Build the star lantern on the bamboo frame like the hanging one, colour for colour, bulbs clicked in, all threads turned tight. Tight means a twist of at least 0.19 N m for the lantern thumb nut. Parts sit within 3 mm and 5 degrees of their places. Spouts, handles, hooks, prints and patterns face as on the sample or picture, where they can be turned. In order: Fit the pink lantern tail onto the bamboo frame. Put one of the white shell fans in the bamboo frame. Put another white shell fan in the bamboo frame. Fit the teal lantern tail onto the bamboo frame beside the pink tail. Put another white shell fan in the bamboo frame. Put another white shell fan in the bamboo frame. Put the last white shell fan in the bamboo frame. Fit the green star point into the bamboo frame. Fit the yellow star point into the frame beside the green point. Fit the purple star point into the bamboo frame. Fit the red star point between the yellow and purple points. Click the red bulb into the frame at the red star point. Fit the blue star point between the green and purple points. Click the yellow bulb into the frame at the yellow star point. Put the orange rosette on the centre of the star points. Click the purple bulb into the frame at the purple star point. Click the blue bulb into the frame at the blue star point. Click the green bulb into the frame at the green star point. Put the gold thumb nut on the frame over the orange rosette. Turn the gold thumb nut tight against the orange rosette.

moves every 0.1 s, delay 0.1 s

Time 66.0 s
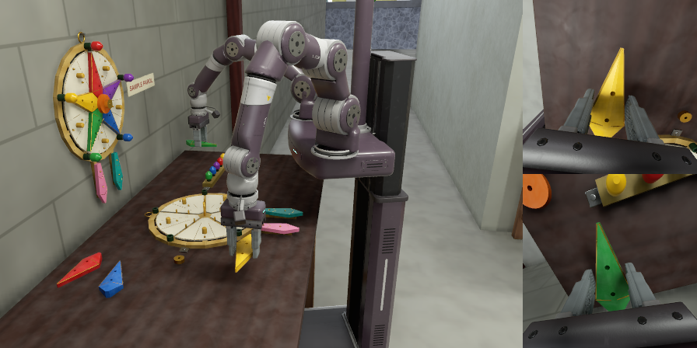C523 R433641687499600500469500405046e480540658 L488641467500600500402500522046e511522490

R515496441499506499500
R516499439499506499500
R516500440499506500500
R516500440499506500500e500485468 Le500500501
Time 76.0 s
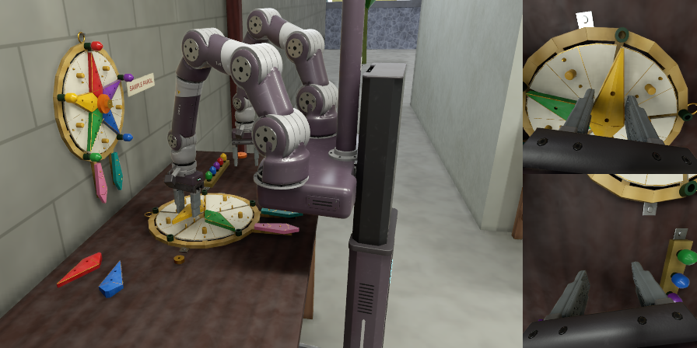C523 R486639618499600499400499501064e505517601 L444647533500600500412500548046e466526515

R545499543501506499500 L500499500
R546500541501505499500
R547500540501505499500
R546499539501505499500
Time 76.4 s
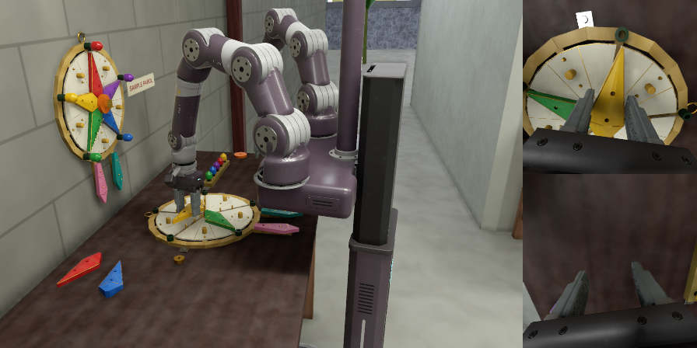C523 R503639634499600499400499508064e518518613 L444647533500600500412500548046e466526515

R546499539501506499500
R547499540502506499500
R547500539501505499500
R547500539501505499500
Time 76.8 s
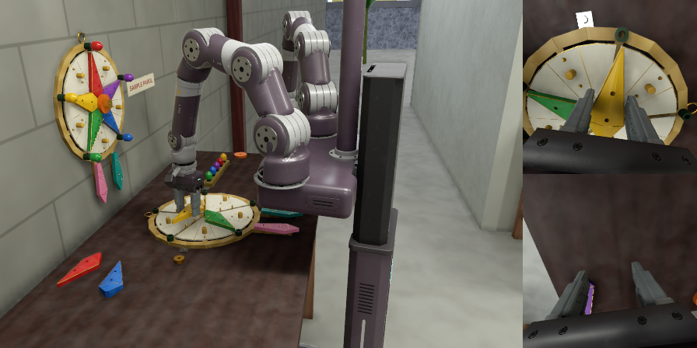C523 R526639653499600499402499518064e532520622 L444647533500600500412500548046e466526515

R545504538501505499500
R540508535501505499500
R526515522
R512518509
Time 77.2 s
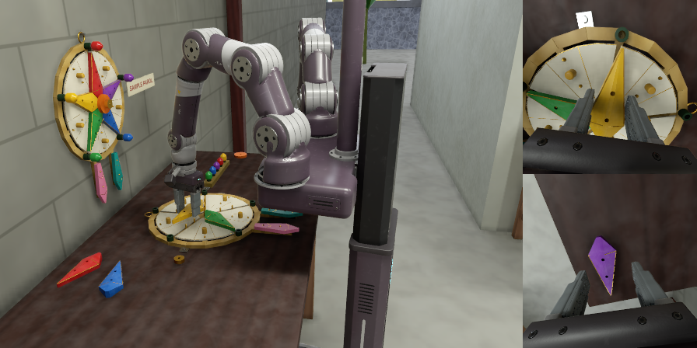C523 R543641666499600499403499524064e544527629 L444647533500600500412500548046e466526515

R504512502
hold
hold
hold
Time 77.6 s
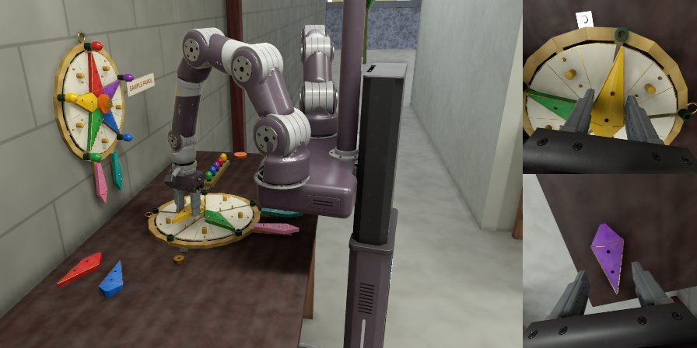C523 R548647671500600500403500525064e546532633 L444647533500600499412500548046e466526515

hold
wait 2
R500499498
hold
hold
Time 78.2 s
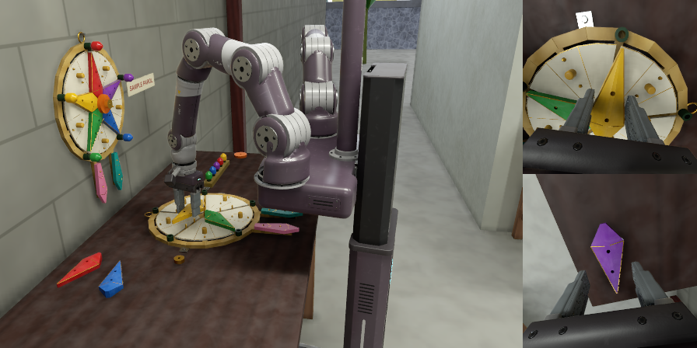C523 R548647671500600500403500525064e545531632 L444647533500600499412500548046e466526515

hold
R500507499 L501506499501500500500
R499515498 L501513499
R499519498 L500516500
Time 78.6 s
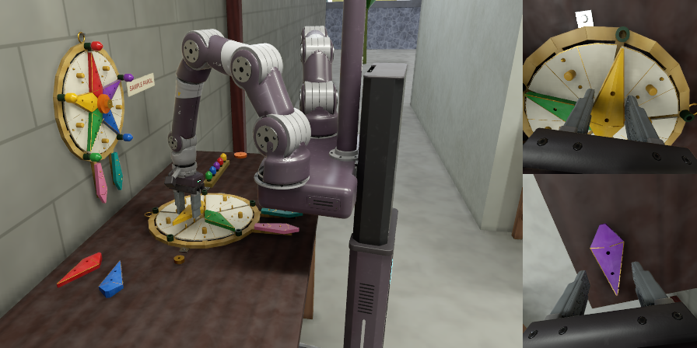C523 R548649670500600500403500525064e545532633 L444649533500600500412500548046e466527515

R500520499 L500515500
R500518498 L501513499
R500515498 L501511498
R501508499 L501507498
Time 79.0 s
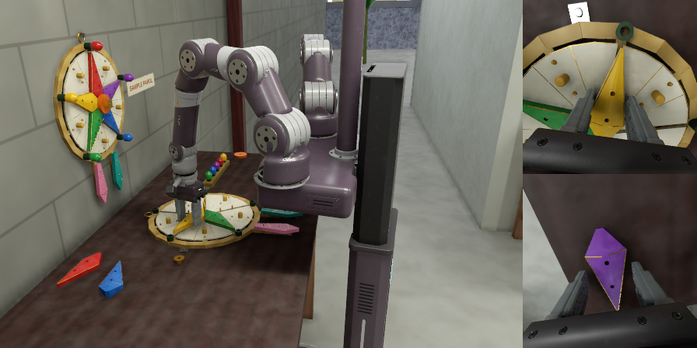C523 R547658670500600500403500525064e545539636 L444655533500600500412500548046e463532517

hold
hold
R500498499500501499479
hold
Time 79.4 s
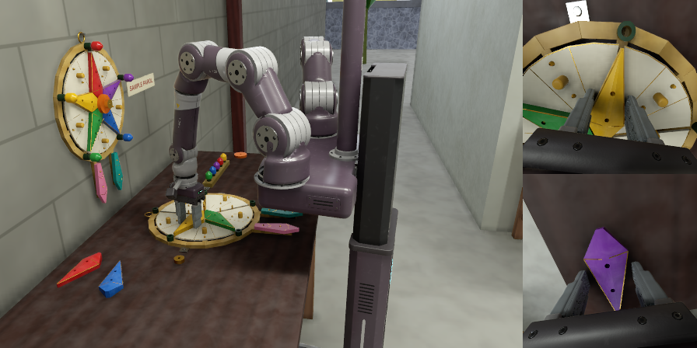C523 R548659670500600500403500525064e545541637 L444657533500600500412500548046e463534518

R500499499500500500500
hold
hold
R501499499500500500495
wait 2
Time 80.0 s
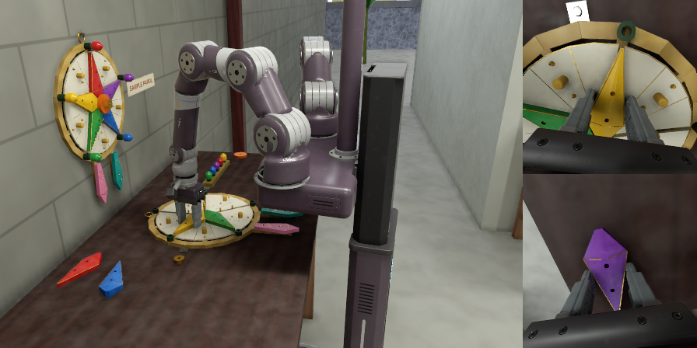C523 R548659670500600500403500526046e545541637 L444657533500600500412500548046e463534518

L500500499500500500512
hold
hold
hold
R500494499 L501494499
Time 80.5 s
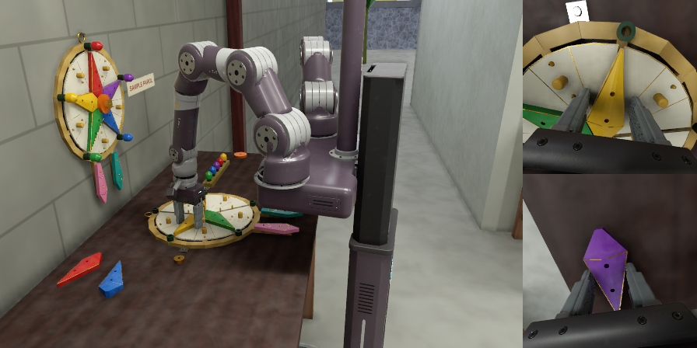C523 R548659670500600500403501526046e545541637 L444657533500600500412500548058e462534518

R500485499 L501484499
R500471498 L498472497
R500457498 L494459493
R492456491500499500500 L483463482500499500506
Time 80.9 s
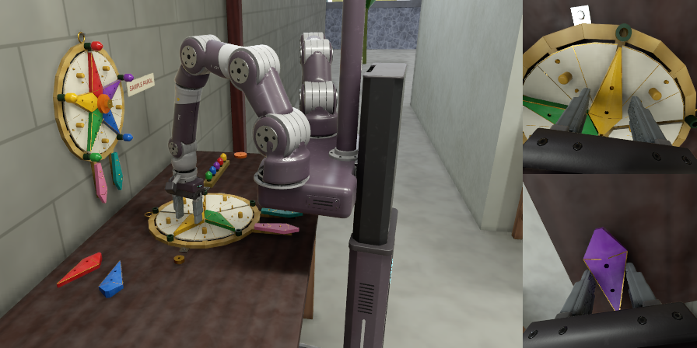C523 R547653670501600500403500526046e545536635 L443650533500600500412500548058e465529515

R476466478500498500500 L468479469
R463480467500496500500 L457493461
R456491462499495500500 L453499458500499500500
R455498461499496501500 L453500458
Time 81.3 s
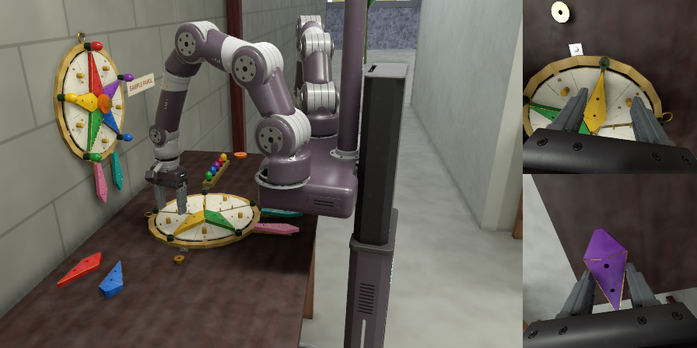C523 R538639663501600501403501523046e539523625 L431640522500600501412500547064e462523505

R455501461499496501500 L455500458499499501500
R456501460499495501500 L455500458499499501500
R456500459499495501500 L455500457499499501500
R455499459500495501500 L454501457499499501500
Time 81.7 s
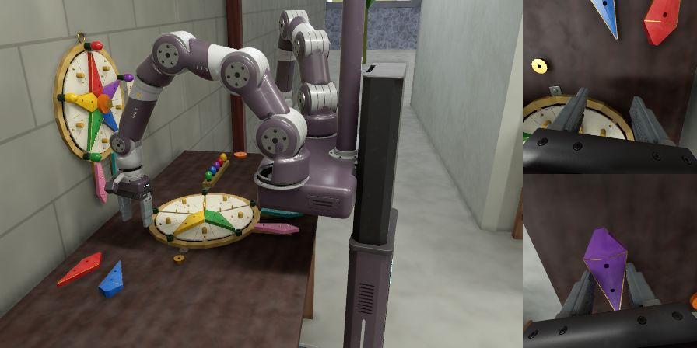C523 R518639647501600500401501516046e526519618 L411640506500600501411500546064e452527494

R455500459500495501500 L454501457
R456500459499496501500 L456503459499499501500
R457500457499496501500 L458507460
R459500456499495501500 L468513469500499501500
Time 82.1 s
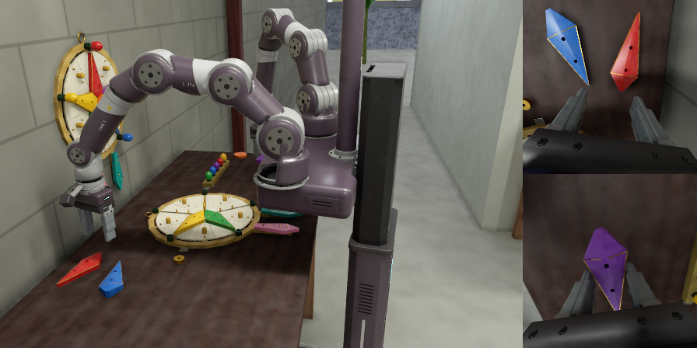C523 R498639631501600501400501509046e512517609 L391641489500600500411500545064e442537484

R461500455499495501500 L483519483500499501500
R463500453499495501500 L494517494
R464500452499495501500
R466500452499496501500
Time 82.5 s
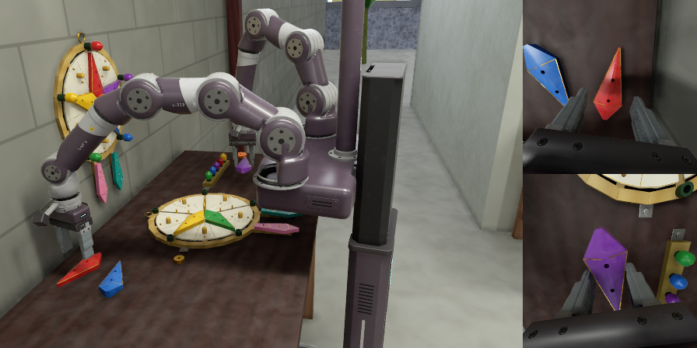C523 R480639612501600501400501502046e501517596 L381648480500600501410500544064e437548480

R466500450499496501500 L501499500
R467500449499495501500
R467500450498495501500
R467501450498496501500
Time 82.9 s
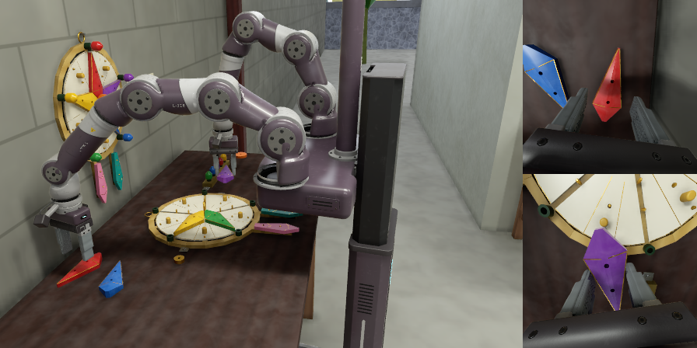C523 R464639591501600502400501495046e492519582 L381648480500600500410499544064e437548480

R469503452499496501500
R476508462499496501500
R486515478
R494514491
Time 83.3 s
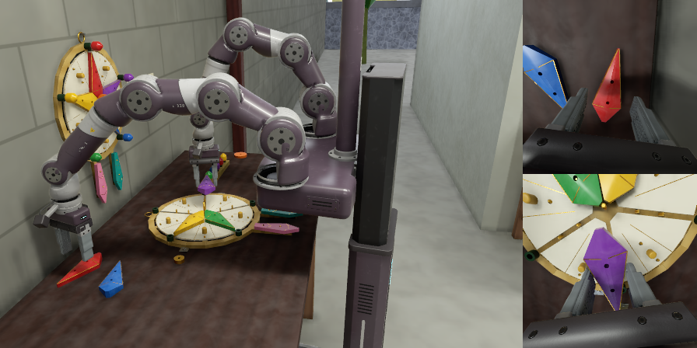C523 R451641572501600501401501489046e485523570 L381648480499600500410499544064e437548480

R499507498
hold
hold
hold
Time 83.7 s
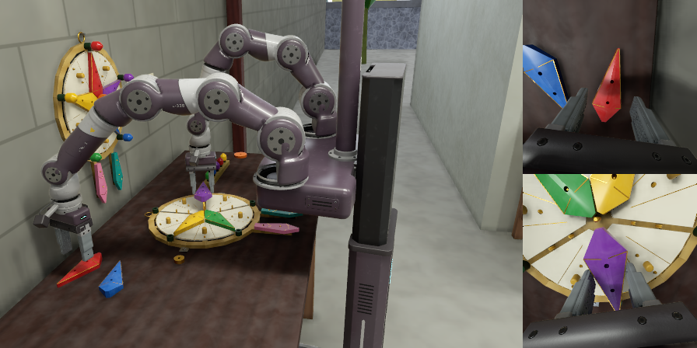C523 R449645570500600500401500489046e482527569 L381648480500600500410499544064e437548480

L501499500
hold
R501500502
hold
hold
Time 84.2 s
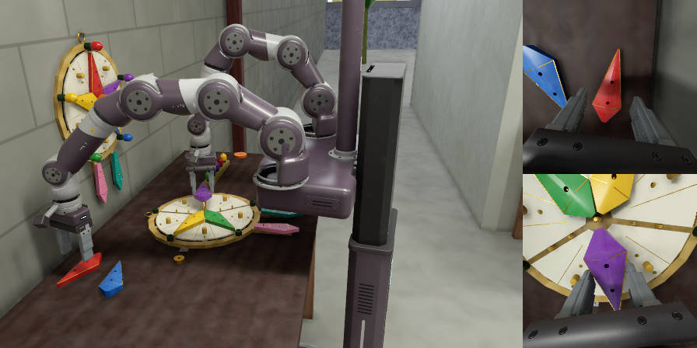C523 R449645570500600500401500489046e482527569 L381648480500600500410499544064e437548480

hold
R502506499500499500500 L501507502
R503513498500499499500 L501515503
R503516499 L501520502
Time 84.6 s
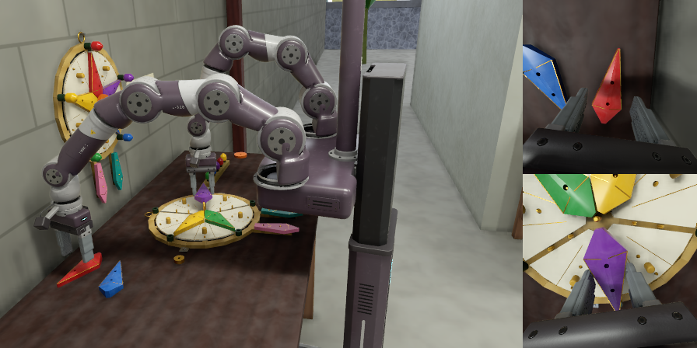C523 R449647570500600500401500488046e482528569 L381651481500600500410500544064e436549480

R502515500 L501520501499501500500
R502514500 L501518501
R502511500 L502515501500500500500
R502506500 L502508501
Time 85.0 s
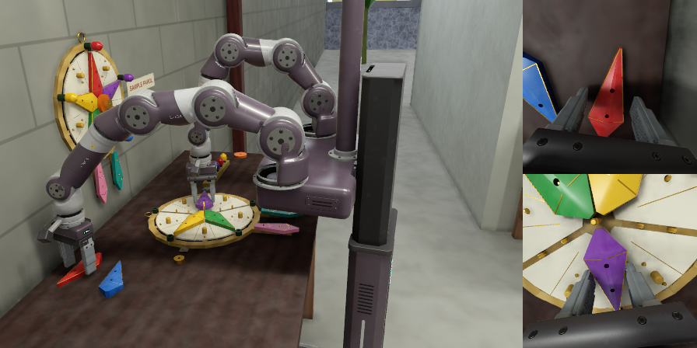C523 R450654570501600500401501488046e479533569 L381659481500600500411500545064e435556480

hold
hold
L501498500500500500479
hold
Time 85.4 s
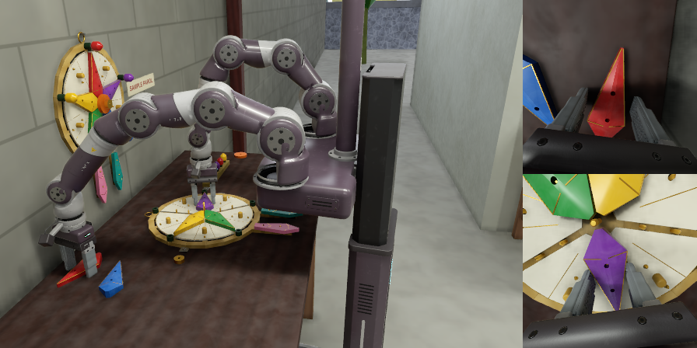C523 R450655569501600500401501488046e478534568 L381661481500600500411500545061e434558480

R501500501
hold
L501499501500500501495
hold
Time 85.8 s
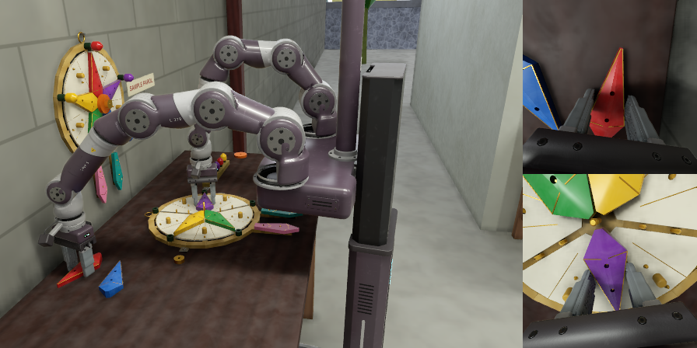C523 R450655570501600500401501488046e478535569 L381661481500600500411500545046e434558480

L502499501500500500500
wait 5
L501498501
hold
hold
hold
R501499500500499500511
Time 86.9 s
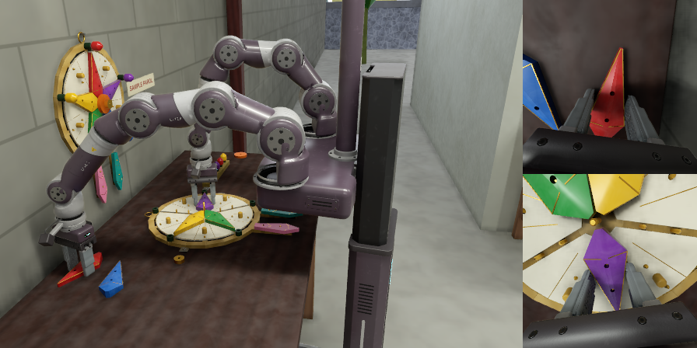C523 R450655570501600500401501488046e478535569 L381661481500600500411500545046e434558480

hold
hold
hold
R501494501 L502494501
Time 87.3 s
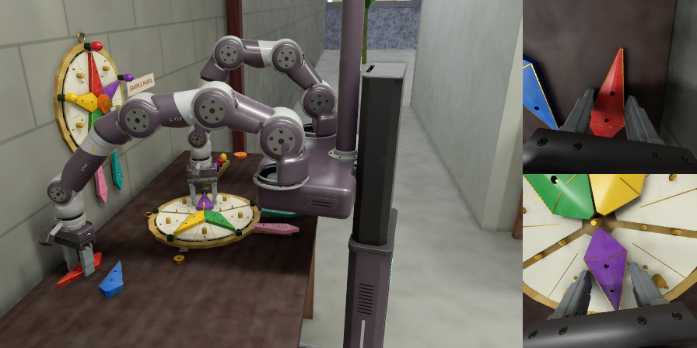C523 R450655569501600500401501487057e478535568 L381661481500600500411500545046e434558480

R501484501 L502484501
R501471504 L502470501
R502460511500501500500 L502456501
R502463526500501500484 L509455511500505500500
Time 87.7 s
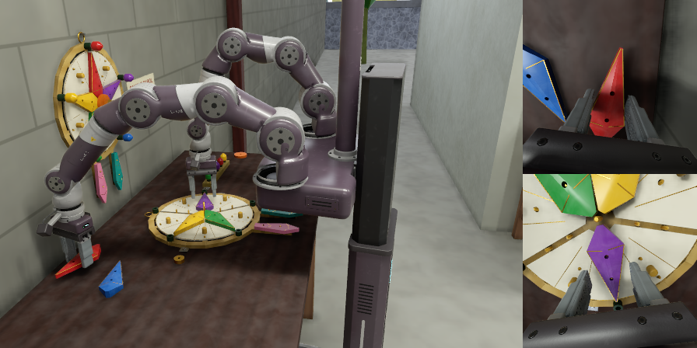C523 R449646571501600500401501487057e481529569 L381652481500600500411500545046e436552480

R503481546500501500500 L520467527500514499500
R503495560500501500500 L528481541499520499500
R503501564500501500500 L532492549500524500500
R503502563 L535498550500525500500
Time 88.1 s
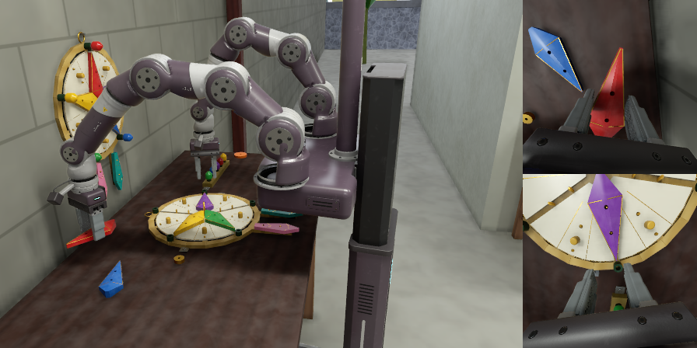C523 R451639591500600500401500489041e486523580 L390640494499600499422500563046e442538486

R503502562501501500500 L536500549500525499500
R503501561501502500500 L535500549501525499500
R504502562 L535500549501526499500
R503502563501501500500 L536500549500525500500
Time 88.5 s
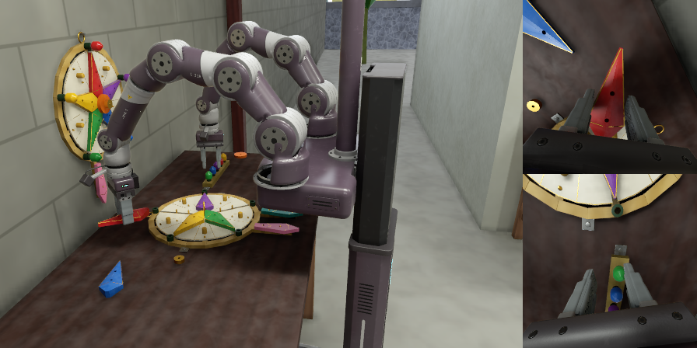C523 R453640617500600499400500491041e488526596 L405640514499600500451500587046e449531498

R503502563501501500500 L536501550500525500500
R503502562 L536501550501526499500
R503502561501501500500 L536501550501526499500
R503501552 L534502548501525500500
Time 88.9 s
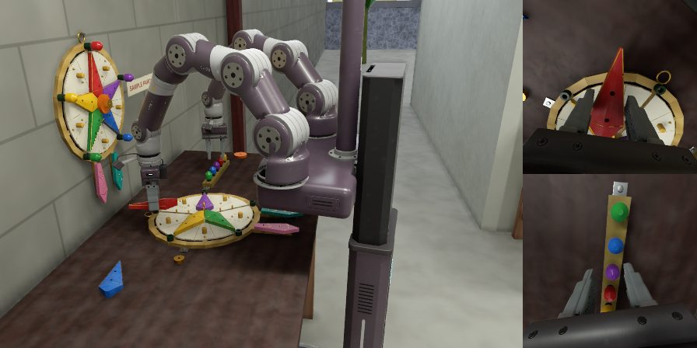C523 R454641644500600499400500492041e491533610 L421640535499600499487501599046e457529511

R502501538502501501500 L533504547501524500500
R502500522 L526509536501519499500
R501500509 L515516520501511499500
R500499501 L506516507501505500500
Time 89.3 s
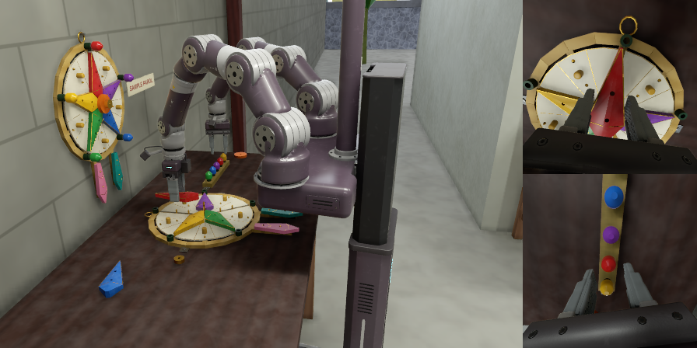C523 R456641659500600500400500493041e492540619 L433643553499600500517501598046e465530522

L502508501
L501501499500500500500
hold
L501499500
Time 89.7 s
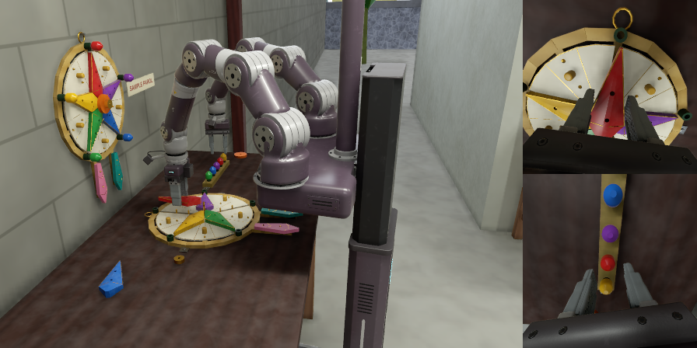C523 R455641659500600500400500493041e492540619 L434647554500600500519500598046e464533524

hold
hold
R500498497 L500499498
hold
